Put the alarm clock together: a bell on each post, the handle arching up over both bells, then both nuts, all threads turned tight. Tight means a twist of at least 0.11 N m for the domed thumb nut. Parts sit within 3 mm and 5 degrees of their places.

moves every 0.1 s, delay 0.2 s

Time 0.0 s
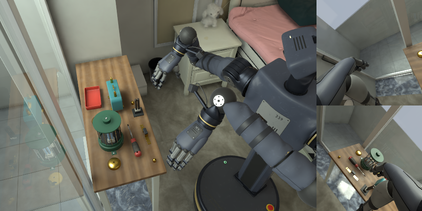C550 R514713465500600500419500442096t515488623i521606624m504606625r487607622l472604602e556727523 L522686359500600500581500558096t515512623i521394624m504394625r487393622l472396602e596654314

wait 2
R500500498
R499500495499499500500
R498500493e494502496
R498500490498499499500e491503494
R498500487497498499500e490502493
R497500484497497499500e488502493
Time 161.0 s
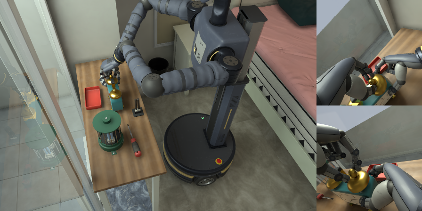C550 R440759509524546415404500472052t516513624i524580625m507580625r490543556l478542551e487699615 L441742506500600501599500510019t516471624i525438626m506437625r490459557l478458551e497685431

L500500501499444499500t499500500l501503505e491506556
L501501501499456499500r500501506l501502505
L501501501499478500500r500500504l500501503
hold
Lm501499500r500500502l500500502
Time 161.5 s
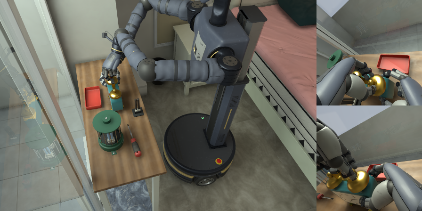C550 R440759509525546415404500472052t516513624i524580625m507580625r490543556l478542551e487699616 L440742506500600500553500585020t515471624i524435626m506436625r490460563l479461557e492687455

hold
Lt500495500i500506500m500505500
Lm500505500
Lt500495500i500507500m500505500
Lt500501500i500507500m500505500
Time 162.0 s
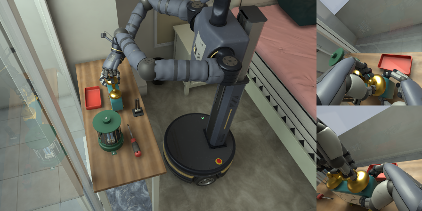C550 R440759509524546415404500472052t516513624i524580625m507580625r490543556l478542551e487699616 L440742506499600500551501586016t515469625i524438626m506438625r490460566l479461559e492688457

L500500500t500501500i500507500m500505500
Lt500496499i499503499m500501499
Lt501490497i499503498m500502498r500500499l500500499
Lt501485496i498504497m500503497r500500497l501500497
L500500500500511500500t501488497
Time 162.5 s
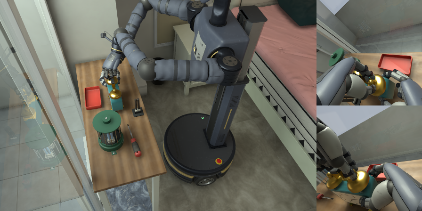C550 R440759509524546415404500472052t516513624i524580625m507580625r490543556l478542551e487699616 L440742506499600500551501586011t515469625i524444626m506442626r490460566l479461559e492687457

L500499499500530500500r500500497
L500499499501543500500i499506498m499505498r500500497l501499498e504491461
L500499499501548500500l501499498
L500499499500549500500t501488496r500500497l500500498
L500499499500549500500r500500497l500500498e512499457
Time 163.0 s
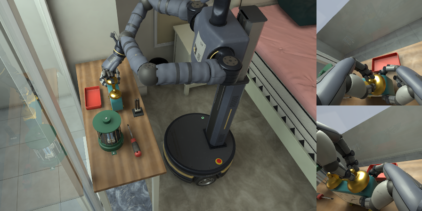C550 R440759509524546415404500472052t516513624i524580625m507580625r490543556l478542551e487699616 L441742506500600500579500561009t515466624i524443626m506441625r490460562l479461556e493686447

L500499499500549500500l500500498
L500499499501549500500e513502466
L500499499501546500500t499489497i498507498r500499498l500499498
L500499499501543500500e509500481
L499499499501538501500
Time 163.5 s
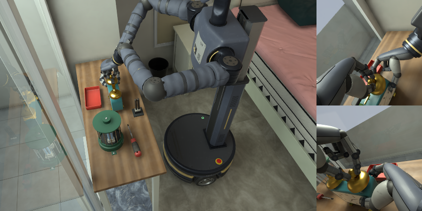C550 R440759509524546415404500472052t516513624i524580625m507580625r490543556l478542551e487699616 L441742506501600499594499467009t516466624i524443626m506442625r491460558l479460553e498685427

L499499499501523501500t499490497r499499499l500499499
hold
hold
Rt500530493 Li499507497r500498499
L499499499500499500500t499492498i499505498m500504499r500499500
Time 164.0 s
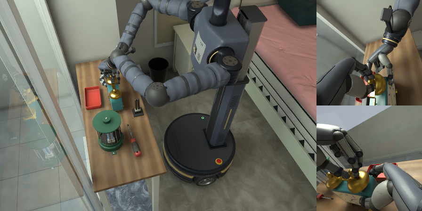C550 R440759509524546415404500472052t516513624i524580625m507580625r490543556l478542551e487699616 L441742506499600500571500430009t515466624i524443626m506442625r490459556l478459551e501687421

L499499499500492500500t500497499i500502499m500501499
L500500500500483500500t500501500i500499500m500499500r500501500
L500500500500471499500t500502500i499498500m500498500r500501500e496507507
L500500500500460499500t500503500i500497500m500497500e493516513
L500500500500451500500t500504500i500496500m500496500
L500500501500446500500t500504500i500494500m500496500r500502503l501502502
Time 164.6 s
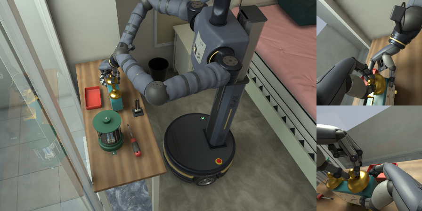C550 R440759509524546415404500473052t516513624i524580625m507580625r490543556l478542551e487699615 L441742506500600500586500449012t515467625i524441626m506440625r490458556l478459551e500687422

L499499502499444500500t500502500i499495499m500498500r500501506l500502505
L500501502499444500500i500498500l500501504e486493551
L500501501499444500500m501500500r500500503l500501506
L500500500499444500500i500501500r500500502
L501501501499458499500r500500502l501500504e496504541
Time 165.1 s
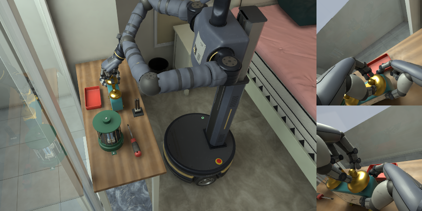C550 R440759509524546415404500472052t516513624i524580625m507580625r490543556l478542551e487699616 L440742506500600501590500543022t515471625i523434625m506436625r490460561l478461555e494689441

L502501501499481499500r500500502
Lr500500502
Lr500500502
L500500500t500499500i500501500m500501500r500500502
Lt500494500i500505500m500505500
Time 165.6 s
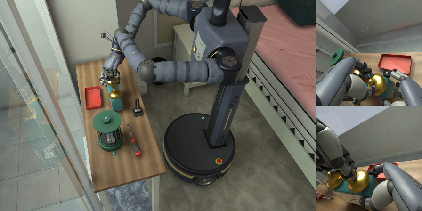C550 R440759509524546415404500472052t516513624i524580625m507580625r490543556l478542551e487700616 L441742506500600500551500586021t515471625i524435625m507436625r490460564l479461559e492690457

hold
Lt500495500i500505500m500505500
Lt500500499i500505500m500505500
Lt500498500i500501500m500501500
Lt500493498i499502499m499502499r500500499l500500499
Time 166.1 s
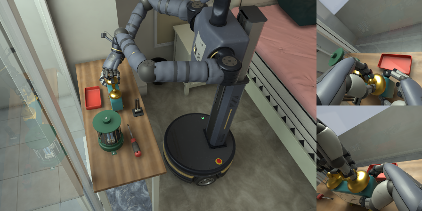C550 R440759509524546415404500473052t516513624i524580625m507580625r490543556l478542551e487699616 L441742506500600500552500586012t515468625i524440626m507441626r490460566l479461560e492690457

Lt501488497i499503498m499503498r500500497l500500497
Lt501486496i499505498m499505498
L500500500500512500500t501488496i499506498r500500497
L500500499500531500500m500505497r500500497l501500498
L500500499501544500500l501499498
L500499499501548500500r500500497l501499498e508492454
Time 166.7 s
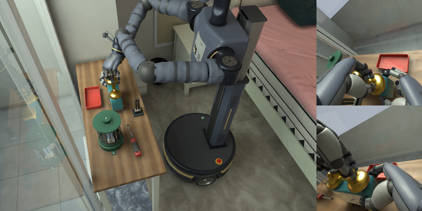C550 R440759509524546415404500472052t516513624i524580625m507580625r490543556l478542551e487700616 L441742506500600500563500578009t515465624i523441625m505441625r490460563l479461557e492690455

L500499499500549500500r500500497l500500498
L500499499500549500500
L500499499501549500500m500504499r500499497l500500498
Re500500500 L500499499501549500500e513502466
L500499500501547500500
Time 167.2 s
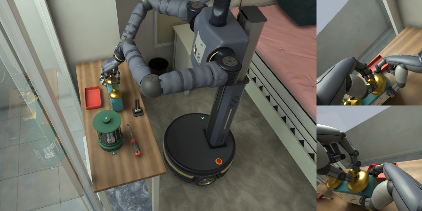C550 R440759509524546415404500472052t516513624i524580625m507580625r490543556l478542551e487700616 L441743506500600499600500501009t516465624i523441625m506442624r491460559l479460554e496688433

Re500499500 L499499500501544500500t499490497i499506498m500505498r499499499l500499499e508500483
L499499500501537501500
L499499500501520501500
Lr500498499l500499499
L500499500500501500500
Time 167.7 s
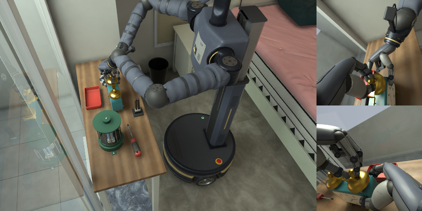C550 R440759509524546415404500473052t516513624i524580625m507580625r490543556l478542551e487699616 L441743506500600500572500431009t516465624i524441625m506442625r490459557l478459552e501689421

hold
hold
L499499500500492500500t499493498i499503499m500503499
L499499500500483500500t500498500i500501500m500501500
L500500500500470500500t500501500i500499500m500499500
L500500500500459500500t500502500i500497500m500498500
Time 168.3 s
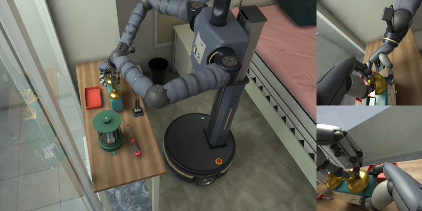C550 R440759509524546415404500473052t516513624i524580625m507580625r490543556l478542551e487699616 L441742506500600500574500433009t516466624i524441625m506442625r490457556l478458551e501690421

L500500501500452500500t500503500i500496500m500496500
L500500501500447499500t501503500
L499500501500444499500e485497544
L499501501499443500500t500501500i500499500m500498500r500501502l500501501
L500501501499443500500i500499500r500502506l501502505
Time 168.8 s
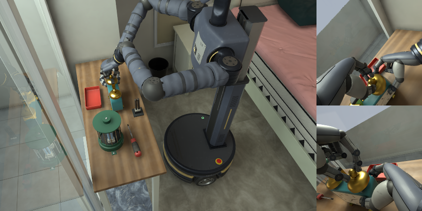C550 R440759509524546415404500473052t515513624i524580625m507580625r490543556l478542551e487699616 L441742506500600501600500502017t515469625i524437625m506438625r490457556l478458551e497687431

L501501501499444499500r500502506e493507553
L501501500499458499500l500501503
L501500500499480499500r500501504l500500503
Ll500500502
L501501500r500500502
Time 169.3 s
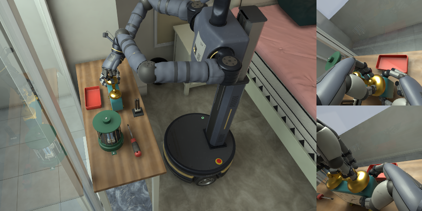C550 R440759509524546415404500472052t516513624i524580625m507580625r490543556l478542551e487699615 L440742506499600500555500584020t516471625i524436625m506436625r490459562l479460556e492689456

L501501500t499498500i500501500m501501500r500500502l501501502
Lt499494500i500505500m501505500
hold
Lt500494500i500505500m500506500l500500501
Lt500500499i500505500m500506500
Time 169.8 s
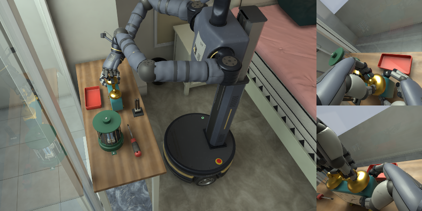C550 R440759509524546415404500473052t516513624i524580625m507580625r490543556l478542551e487699616 L441742506500600500551500586018t515470625i524436625m506436625r490460565l479461558e492690457

Li500506500m500501499
Lt501493498i499502499m499503498
Lt501487497i499502498m499504497r500499498l500500498
Lt501485496i499502498r500500497l501500497
L500500500500513500500t501489497
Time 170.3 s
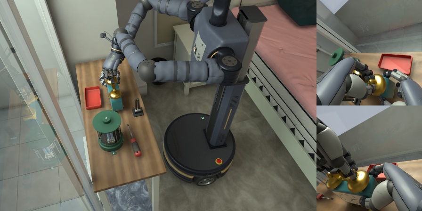C550 R440759509524546415404500473052t516513624i524580625m507580625r490543556l478542551e487699616 L440742506500600500551500586011t515467625i524442626m506441625r490460566l479461560e492690457

L499500499500532500500i499504499r500500497l501499497
L500499499501544500500t501491498r500500497e505491458
L500499499501548500500t501490497m500505498l500500498
L500500499500549500500t500488496i499505498r500500497l500500498
L500500499500549501500t500487496i499506498m500506498l500500498e512499457
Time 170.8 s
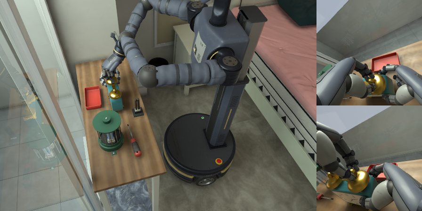C550 R440759509524546415404500473052t516513624i524580625m507580625r490543556l478542551e487699616 L441742506500600500585500552009t516466625i524441625m506441625r490460561l479460555e493688447

L500500499501549500500r500499497l500499498
L500499499501549500500l500499498
Rt501530494e500500500 L500500500501547500500e512503474
Re500501500 L499500500501544500500t499488496r499499498e508498483
L499499500501537501500
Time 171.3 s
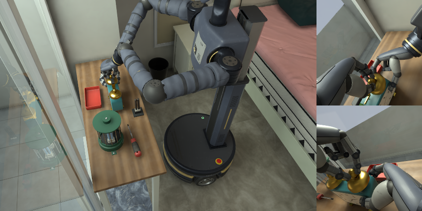C550 R439759509524546415404500473052t515513624i524580625m507580625r490543556l478542551e487699615 L441743506500600499594499465009t516465624i524441625m506441625r491459558l479459552e498688426

L499499500501521501500l500499499
hold
Lt499490497i499504498m500504498r500498499
Lt498491498i499504499
L500499500500497500500t499494498i499503499m500502499r500499500
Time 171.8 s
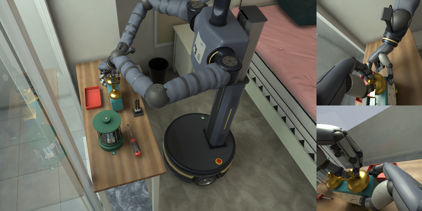C550 R440759509524546415404500473052t516513624i524580625m507580625r490543556l478542551e487699616 L441743506500600500571500429009t515465624i524442625m506442625r490458556l478458551e501689421

L500499500500491500500t500498500i500501500m500501500r500501500
L500500500500481500500t500501500i500499500m500499500
L500500500500468500500t500502500i500497500m500498500r500501500
L500500500500458499500t501503500i500496500m500497500
L500500501500451499500t501504500i500495500m500495500r500501501l500501501
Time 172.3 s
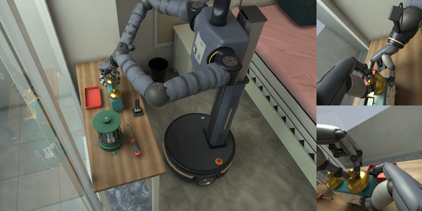C550 R439759509524546415404500473052t516513624i524580625m507580625r490543556l478542551e487699615 L441742506500600500584500446012t515467625i524441626m506440626r490458556l478458551e501688422

L500500501500446500500r500501502l500502504
L499500501499444500500i500498500r500501506l500501503
L500500501499443500500l501501506e487501550
L500501501499443500500l501501504
L500501500499445499500r500500502l500500503
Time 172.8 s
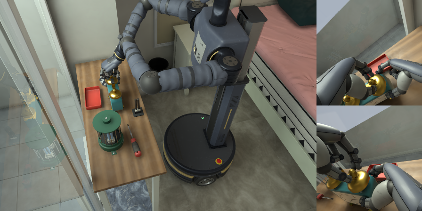C550 R439759509524546415404500473052t516513624i524580625m507580625r490543556l478542551e487699615 L440742506500600501596500527021t515471625i524435626m506435626r490459558l478460554e495687437

L502501500499462499500r500500502l500500502
L502501500499484499500r500500502
Lr500500502
Lr500500502l501500501
Lt500495500i500503500m500503500r500500502
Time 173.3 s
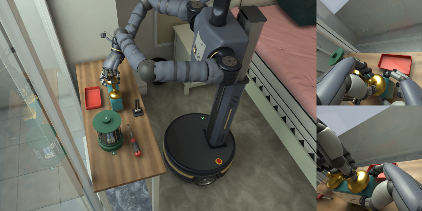C550 R439759509524546415404500472052t516513624i524580625m507580625r490543556l478542551e487699616 L440742506500600500551500586021t515471625i524435625m506435626r490460564l478460559e492690457

Lt500493500i500506500m500506500
Lt499493500
Lt499497499i499506499m500506499
Lt500499499i499506500m500506500
Lt500493498i499502499m500502499
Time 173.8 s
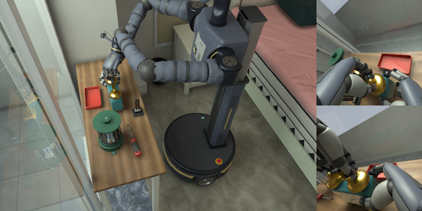C550 R439759509524546415404500472052t516513624i524580625m507580625r490543556l478542551e487699616 L441742506500600500551500586012t515467625i524441626m506441626r490460566l479460559e492690457

Lt501488497i499503499m500503498r500500498l500500499
Lt501483495i499504498m500504497r500500497l500500497
L500500500500501500500i499505498m500505497
L500499500500516500500t501486496i499506498r500500497e501494485
L500499499500535500500m499506497r500500497l501499498
L500499499501546500500l501499498e505489458
L500499499501549500500r500500497l500499498
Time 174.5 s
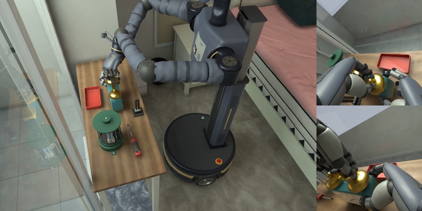C550 R439759509524546415404500472052t516513624i524580625m507580625r490543556l478542551e487699615 L441743506500600500559500581009t515465625i524441625m507441625r490460563l479460557e492689455

L500499499500549500500
L499499499500549501500r500499497l500500498e512499459
L500499499501549500500
L500499499501549500500r500499498l500499498
L499499499501546500500e511503475
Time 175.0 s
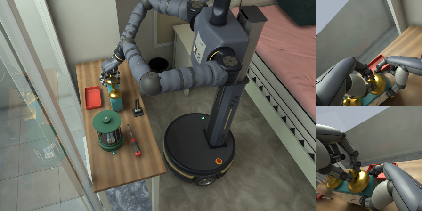C550 R439759509524546415404500473052t516513624i524580625m507580625r490543556l478542551e487699616 L441743506500600499600500506009t516465625i524442625m505442625r490459559l479459554e496686433

Re500499500 L499499499501542500500t499488496r499499498l500499498e508499484
L499499500501533501500
L499499500501518501500
hold
hold
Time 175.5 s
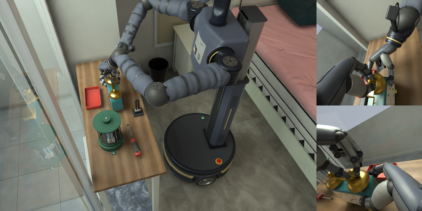C550 R440759509524546415404500473052t516513624i524580625m507580625r490543556l478542551e487699615 L441743506500600499575500433008t516465625i524441626m505441625r490458556l478458551e501688421

L499499500501492500500t499489496i499505498m500504498r500499500
L499499501500483500500t499496498i500502499m500502499
L499499501500471500500t500501500i500499500m500499500r500501500
L499500500500461500500t501501500i500498500m500498500r500501500
L499500500500453500500t501502500i500496500m500497500
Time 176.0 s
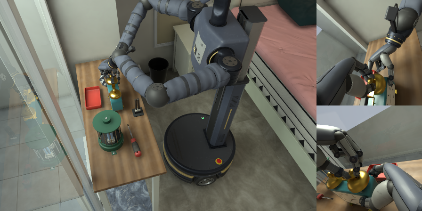C550 R440759509524546415404500473052t516513624i524580625m507580625r490543556l478542551e487699615 L441743506500600500579500439009t515466625i524442625m505441625r490458556l478458551e501687421

L500500501500447499500t501503500i500496500m500496500
L500500501499444500500t501504499i500496500r500501502l500501503
L500501501499444500500r500501506e486499550
L500501501499444499500t499501500m501499500r500501505l501502506
L500500500499443499500
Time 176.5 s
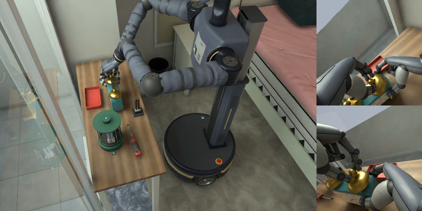C550 R440759509524546415404500472052t516513624i524580625m507580625r490543556l478542551e487699615 L440742506500600501598500521018t516470625i524437625m506437625r490459556l478458551e495686436

L501501500499456499500r500499504l500500503
L502501500499478499500l500500502
Lr500499503l500500502
Lr500500502l501501502
L500500500
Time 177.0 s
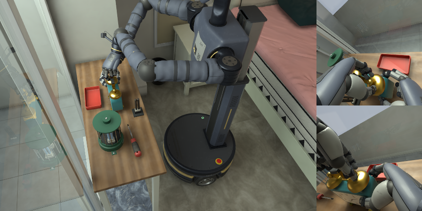C550 R440759509524546415404500472052t516513624i524580625m507580625r490543556l478542551e487699615 L440742506500600500552500586021t515471625i524436625m506436625r490459564l478460557e492689457

Lt500494500i500505500m500505500r500501501
hold
Lt500494500i500505500m500505500
Lt500499500i499505500m500501500
Li500505500
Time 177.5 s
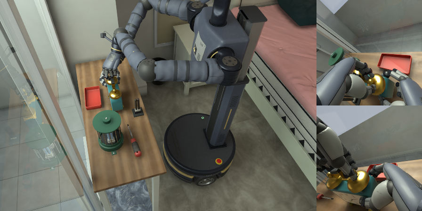C550 R440759509524546415404500472052t516513624i524580625m507580625r490543556l478542551e487699615 L440742506500600500551500586014t515468625i524439625m507439625r490460566l479461559e492689457

Lt500497499i500502500m500501500
Lt501492498i499501499m500504499
Lt501488497i499502498m499505498r500500497l500500497
L500500500500511500500t501489497i499503498
L500500499500530500500i499504499m500505498r500500497l501500497e502492472
L500500499500544500500m500505498r500500497l501499497
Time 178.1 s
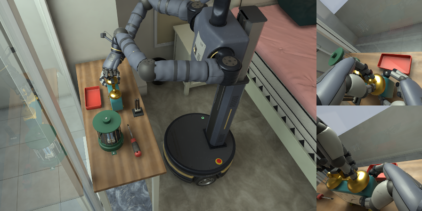C550 R440759509524546415404500472052t516513624i524580625m507580625r490543556l478542551e487699615 L440742506500600500551500586010t515466625i524442625m506440626r490460565l479461559e492689457

L500500499501548500500t500490497i499504499e507492456
L500500499501549500500t500488497i499505499m500505498r500500497l500500498
L500500499500549500500t500487496i499505498m500506498r500500497l500500498
L500500499500549500500l500500498e513500461
L500500499501549500500t499487496r500499498l500499498
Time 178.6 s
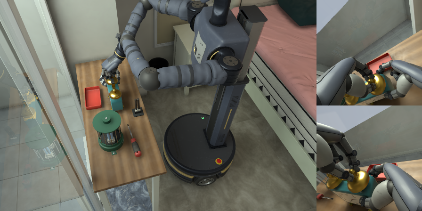C550 R440759509524546415404500473052t516513624i524580625m507580625r490543556l478542551e487699615 L441743506500600500596500529009t516465625i524442625m506441625r490460560l479460554e494686438

L499500499501547500500r500499498
L499500499501543500500e509500481
L499500499501537501500
L499499500501523501500m500506497r499499499l500499499
hold
